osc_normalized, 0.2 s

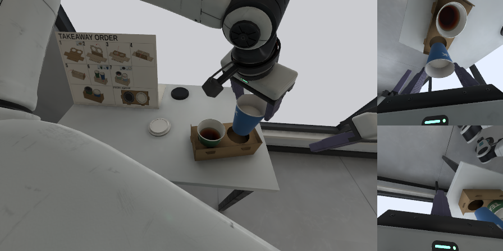R 500 -189 110, 14 24 -96, -54 83 13, 0. L 472 21 202, 46 -20 -87, 40 92 0, 86. Base. Head 30 52. Camera 135 38 471, 53 31 -79, 50 -87 0

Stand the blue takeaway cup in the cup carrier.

[0.000, 0.000, 0.000, 0.000, 0.000, 0.000, 1.00, 0.000, -0.001, -0.023, 0.000, 0.000, 0.000, -0.29, 0.000, 0.000, 0.000, 0.000, 0.000]
